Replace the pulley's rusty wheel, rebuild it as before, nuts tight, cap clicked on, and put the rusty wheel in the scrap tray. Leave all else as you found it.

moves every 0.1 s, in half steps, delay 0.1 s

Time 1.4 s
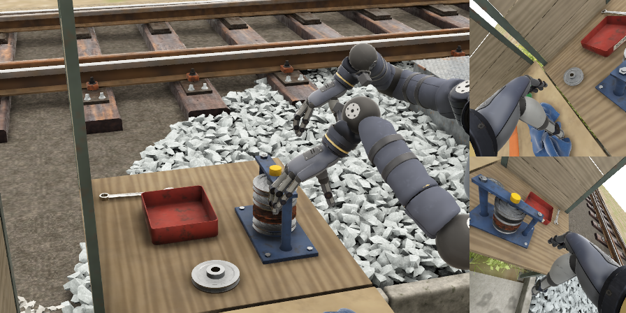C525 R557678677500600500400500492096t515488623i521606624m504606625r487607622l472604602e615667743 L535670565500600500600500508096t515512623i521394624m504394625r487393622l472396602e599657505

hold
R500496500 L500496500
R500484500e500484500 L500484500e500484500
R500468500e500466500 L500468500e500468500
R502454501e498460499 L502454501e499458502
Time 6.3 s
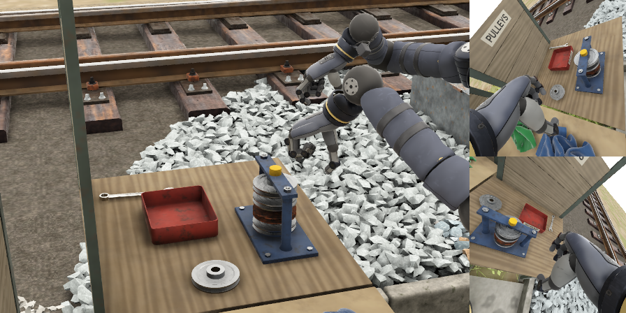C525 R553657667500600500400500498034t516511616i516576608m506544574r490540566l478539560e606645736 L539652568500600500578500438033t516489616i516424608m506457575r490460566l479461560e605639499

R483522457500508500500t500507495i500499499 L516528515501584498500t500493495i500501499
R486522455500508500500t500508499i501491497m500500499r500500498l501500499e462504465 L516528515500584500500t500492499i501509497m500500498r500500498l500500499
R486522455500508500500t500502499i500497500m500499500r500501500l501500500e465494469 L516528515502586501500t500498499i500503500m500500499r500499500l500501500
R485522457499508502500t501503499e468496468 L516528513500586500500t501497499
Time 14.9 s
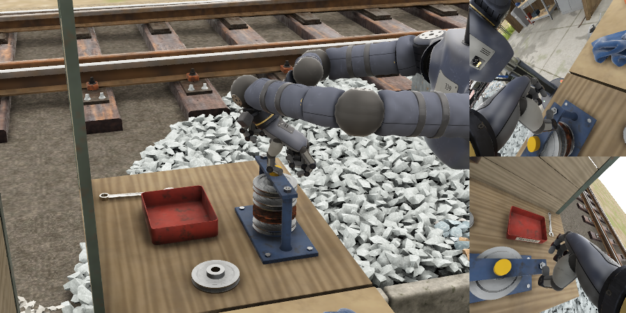C525 R517678653500600500403500523018t517524606i517570608m506544574r490540566l479539560e556648725 L531677607500600500403500524018t517476606i517429607m506457574r490460566l478460560e560620561

hold
hold
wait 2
R503516510500502500500 L501516509500502500500
R504532517500504500500 L500534517500504500500
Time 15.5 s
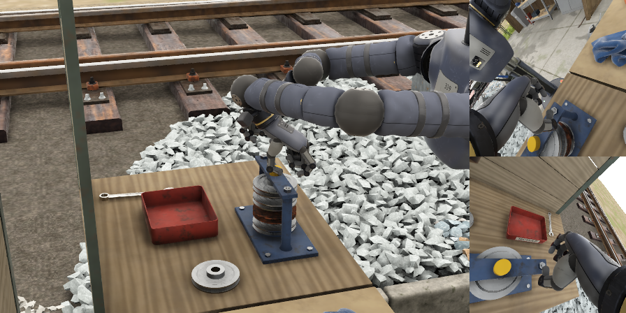C525 R518679654500600500403500524018t517524606i517570608m506544574r490540566l479539560e557649726 L531679608500600500403500524018t517476606i517429607m506457574r490460566l478460560e560620562

R504536517500504500500 L498538516
R502532512 L498532510500502500500
R502530505 L500528504
R502524501 L502524501
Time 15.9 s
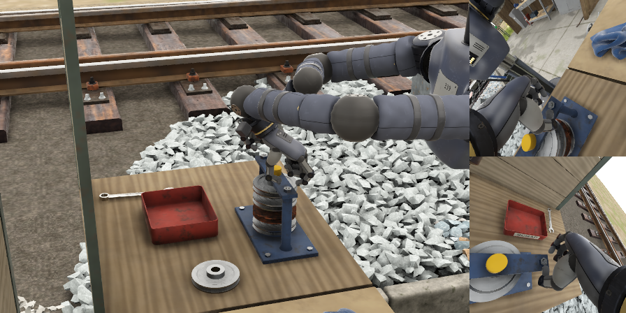C525 R518686657500600500403500526018t517524606i517570608m506544574r490540566l479539560e559652728 L531685610500600500403500526018t517476606i517429607m506457574r490460566l478460560e559624564

R503516499 L501516498
R500508500 L500508500
hold
R500500500
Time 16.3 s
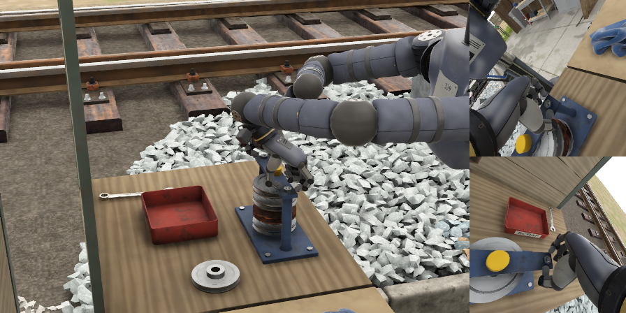C525 R518689656500600500403500526018t517524606i517570608m506544574r490540566l479539560e560654728 L531688610500600500403500526018t517476606i517429607m506457574r490460566l478460560e559626564

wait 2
R500500500500502500500t501505500i501495500 Lt501495500i501505500
hold
Ri500495500 L500500500500502500500
Rt500502500i500495500 Li500505500
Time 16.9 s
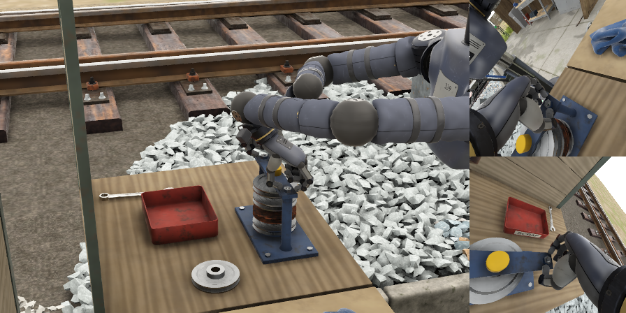C525 R518689656500600500404500526013t517527606i518567608m506544574r490540566l479539560e559654728 L531688610500600500403500526013t517473606i518433607m506457574r490460566l478460560e559626564

Ri500495500 Lt500499500
Rt500502500i501495500 Lt500499500i500505500
Rt500503500i501494500 Lt500497500i501505500
R500498500500498500500t500504500i501494500 L502500501500498500500t500496500i501505500
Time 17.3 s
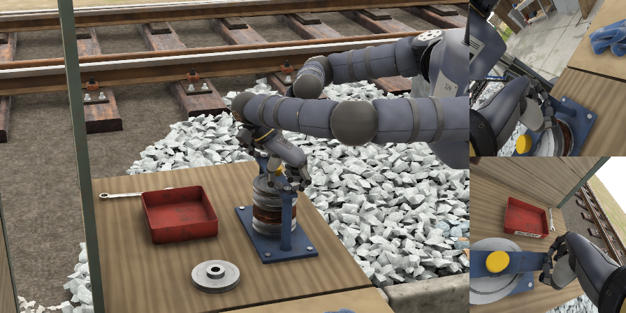C525 R518689656500600500404500526007t518530606i518561608m506544574r490540566l479539560e559654728 L531688610500600500404500527008t518471606i518438608m506457574r490460566l478460560e559626565

R500498500500490500500t500504500i500500499 L502500501500490500500t500496500i501505500e501494496
R503500499500474500500t501504497i501495496m500500499r500500499l500500499 L500500500500474500500t500499499i500502499
R500502500500442500500t501510494i502489493m500500497r500500497l500500497e523484550 L498500499500440500500t501493496i501507496m500500498r500500498l501500498
R498502499500410500500t501513492i503484490l501500497 L497502501500410500500t501487493i502512492m500500497r500500497
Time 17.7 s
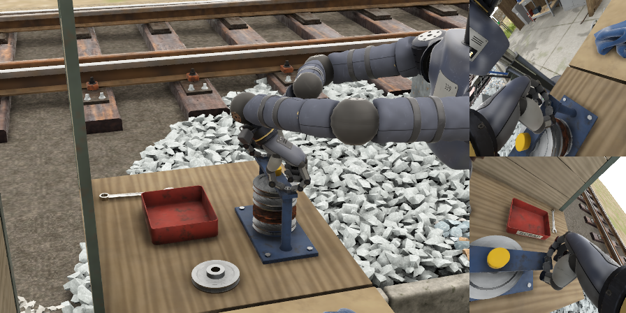C525 R518689656500600500401500511005t518532606i518560608m506544574r490540565l478539559e562653734 L531688610500600500401500511005t517469607i518441608m506457574r490460566l478460560e560626561

R499500497500396500500i503484491m500500497r500500497 L498500499500398500500t502485493i503514491m500500497l501500497e524506425
R499500497500396500500t501515493i503483491m500500497r500500497l501501498 L498500499500396500500t501485492i503516490m500500497r500500497
R499500497500402500500m500500497l501500498e522474537 L498502499500402500500m500500497r500500497l501500498e536494422
R501502498498410499500t501515492m500500497r500500497l500500498 L499502497503408499500m500500497r500500497l500500498
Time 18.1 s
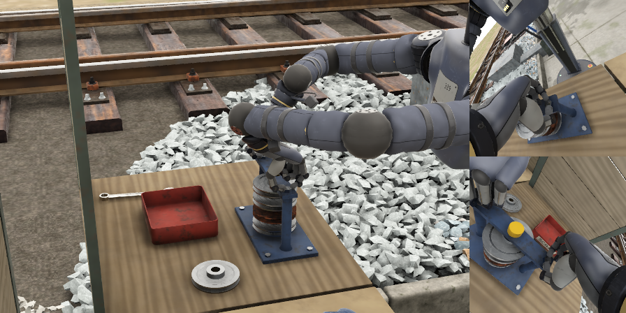C525 R518688656500600501415501448005t518532607i518560608m506544570r490540562l479540556e567649744 L531688611500600499415499448004t518468606i518440608m506457571r490460563l479460557e564627549

R501502498498412499500m500500497r500500497l500500498 L500502496500412500500t501485492m500500497r500500497l500500498e542488427
R501502498500412500500 L500502496500414500500
R501502498500414500500m500500497r500501498l500501498 L500502496500414500500i501516490m500500497r500499497l500499498e542472444
R501502498498414499500 L501502496500414500500
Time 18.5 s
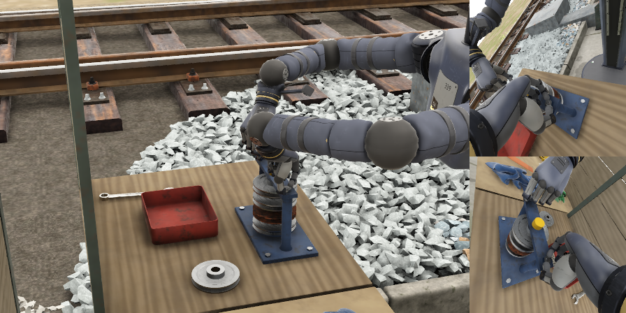C525 R518688656500600501474501404005t518532607i518559609m506544566r491540559l479540553e566647742 L530688610500600500474500403004t518467606i521441608m506457567r490460559l479460554e574623531

R501502498498416499500 L501502496499416502500m500500497l500499498
R501502498500424500500t501515491m500501498r499501499l500501499 L499502497500424500500e529440481
R501502498500442500500 L499502497500442500500m500499498r500499499l500499498
R501502498500456500500 L500502500500458500500
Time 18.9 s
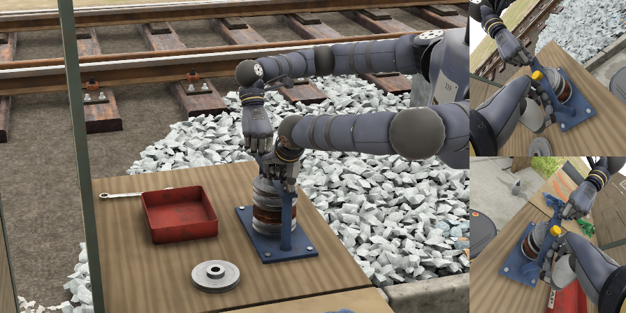C525 R518688655500600500526500404005t518532607i518559609m506544564r490541557l479541552e561648734 L530688610501600500527499404004t518468607i518440609m506457564r490459557l478459552e580614527

R503502499500462500500r500501499 L500502500500464500500e504440521
R503502499500464500500 L500502500500464500500m500499499r499499499e501422541
R501504498500464500500e484490470 L498502499499464502500
R501504498502464501500 L500502500500464500500e498438547
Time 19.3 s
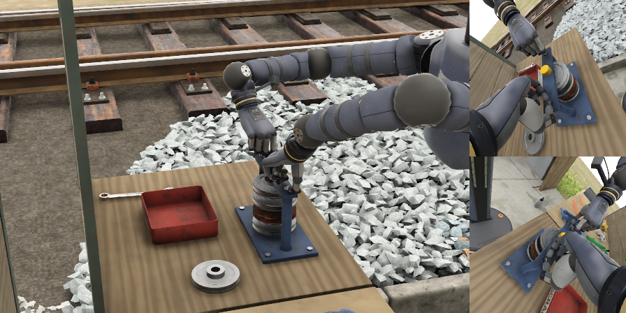C525 R518688655500600500554500416005t518532607i518559609m506545563r490542556l478542551e557648727 L530688610501600500555500416005t518468607i518440609m506455563r490458556l478458551e581600532

R501504498502464501500 L501504498498466499500e500480515
R501504498502464501500 L501504498500464500500
R501504498500464500500e487490469 L501504498500462500500e497544471
R502504501501464498500 L501504498500462500500e494554467
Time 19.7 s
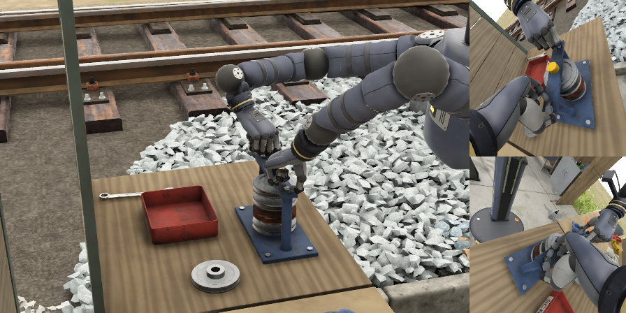C525 R518688655500600500575500434005t518532607i518559609m506545563r490542556l478542551e554646720 L530688609500600500575500434005t518468607i518440609m506455562r490458556l478458551e581594537

R503504499503464499500 L501504498500462500500e492552477
R503504499502450501500 L501504498498450499500
R503504499500424500500e483464441 L501504498498424499500
R503504499500404500500e480430432 L501504498498404499500
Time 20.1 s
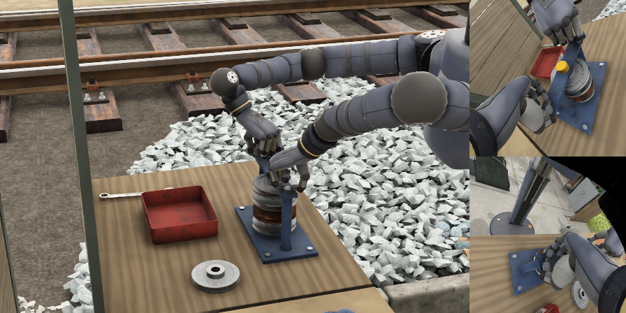C525 R518688655500600500592500461005t518532607i518559609m506545563r490542556l478542551e551644713 L530688609500600500592500460005t518468607i518440609m506455562r490458556l478458551e579603532

R504504500502396501500e486426434 L501504498500394500500
R504504501502392501500e490440438 L503504499500390500500
R502504501502390501500 L503504499498390499500
R502504501502408501500e499476476 L503504499498408499500
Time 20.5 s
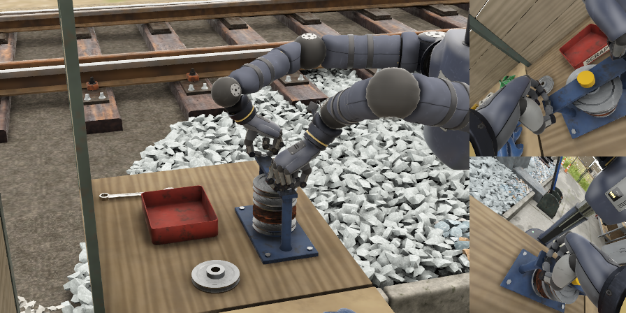C525 R519688655500600499594500535005t518532607i518559609m506545563r490542556l478542551e548629699 L531688609500600501594500535005t518468607i518440609m506455562r490458556l478458551e570604546

R502504501503450499500 L503504499499448497500
L501504498499484497500
R500504500500498500500
hold
